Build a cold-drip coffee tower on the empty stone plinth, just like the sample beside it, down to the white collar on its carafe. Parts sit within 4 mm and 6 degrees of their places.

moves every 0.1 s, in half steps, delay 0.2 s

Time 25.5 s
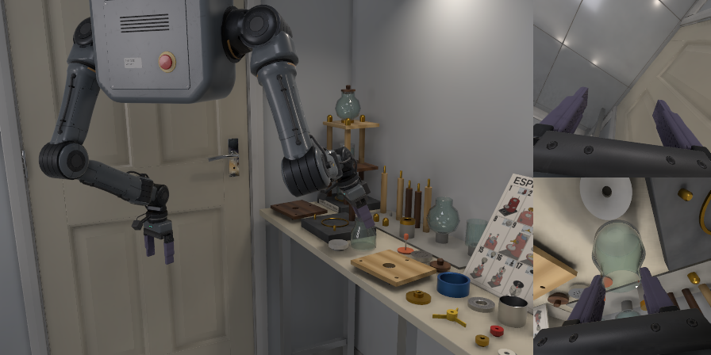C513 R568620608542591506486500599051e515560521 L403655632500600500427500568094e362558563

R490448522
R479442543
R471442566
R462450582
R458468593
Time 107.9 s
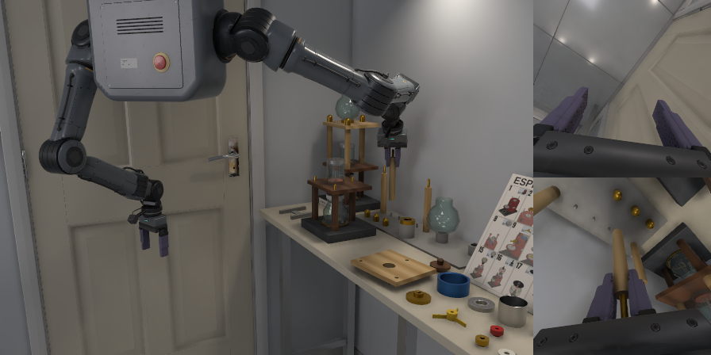C513 R599585666512593536405501531021e563520574 L396655647500600500426500567094e356558578

R422436470499484502500e524436454
R419436471499484502500e522430459
R419438471499486502500e516436463
R423448473499490502500e511448472
R433462474499492502500
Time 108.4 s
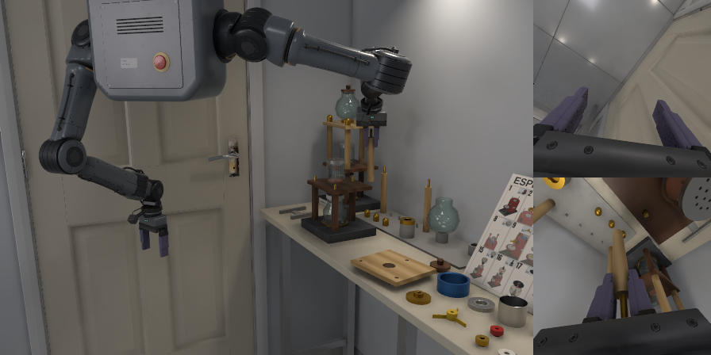C513 R577566658508593537402501518021e569507561 L396655648500600500426500567094e356558578

R453480482499494502500
R473496492
R488502498501498503500
hold
hold
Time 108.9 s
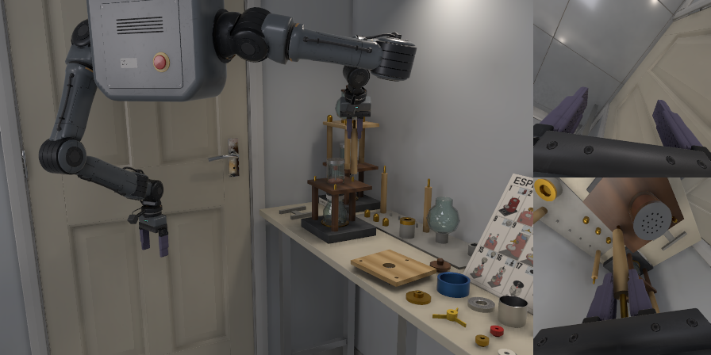C513 R564560653505593537401500513021e570499556 L396655648500600500426500567094e356558578

hold
hold
R500504500
R500508500
R500510500
R500510500
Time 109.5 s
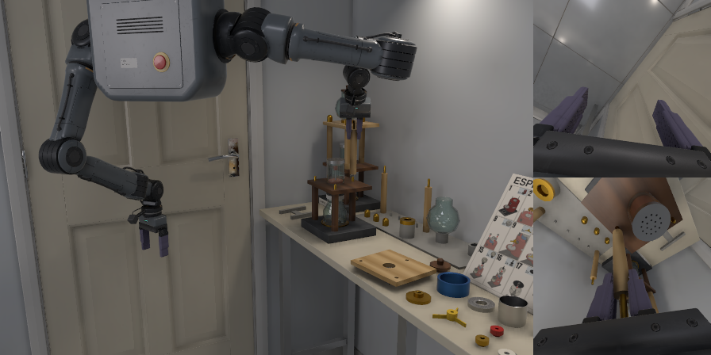C513 R564560653504593537401500513021e570498555 L396655648500600500426500567094e356558578

R500510500
R500510500
R500510500
R500510500
R500510500
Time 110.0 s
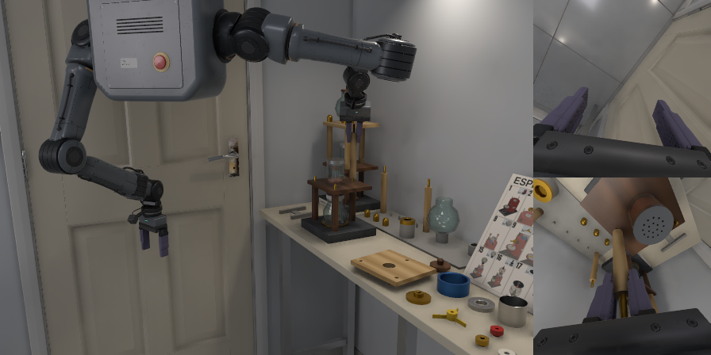C513 R564563653504593537401500513021e570499555 L396655648500600500426500567094e356558578

R500510500
R500510500
R500510500
hold
hold
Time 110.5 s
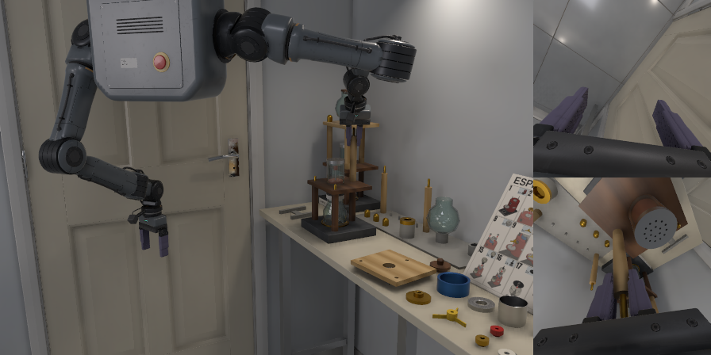C513 R564566653504593537401500513021e570500555 L396655648500600500426500567094e356558578

hold
hold
R500502500500500500513
hold
hold
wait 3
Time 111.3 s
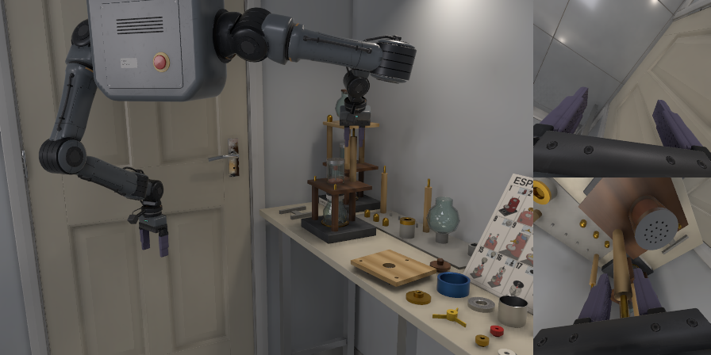C513 R564567653504593537401500513034e570500555 L396655648500600500426500567094e356558578

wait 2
R498482493
R498462484
R500446478
R500438477
R505434476
R512440479
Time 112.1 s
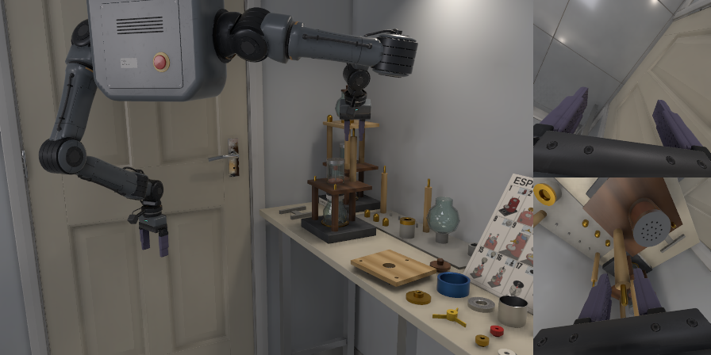C513 R564559650504593538401500513034e570495552 L396655648500600500426500567094e356558578

R523458490500502500500
R533478502498504499497
R547502518498506499500
R558524533500508500500e504528536
R561544547500510500500e504530546
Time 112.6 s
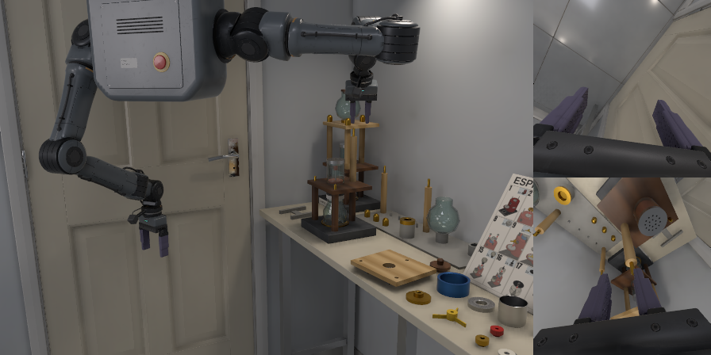C513 R569546646505593537401500514034e570489549 L396655647500600500426500567094e356558578

R560554557501512498500e503530555
R550564564501514498500e500534562
R543570566501514498500e495542564
R537574566501514498500
R533576564501514498500
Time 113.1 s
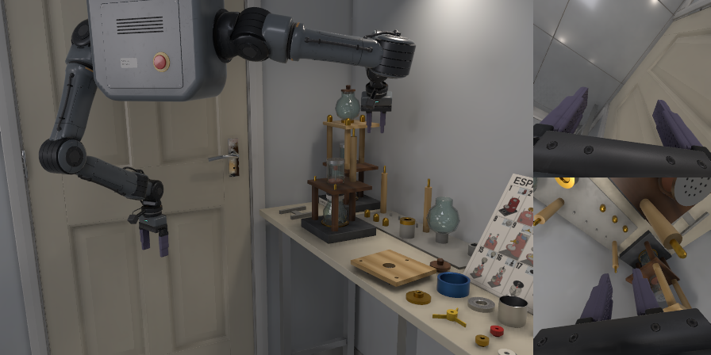C513 R584558659508593536403499524031e571498562 L396655648500600500426500567094e355558578

R531576563501514498500
R531578563501512498500
R528576560501508498500
R524572554501506498500
R517558539
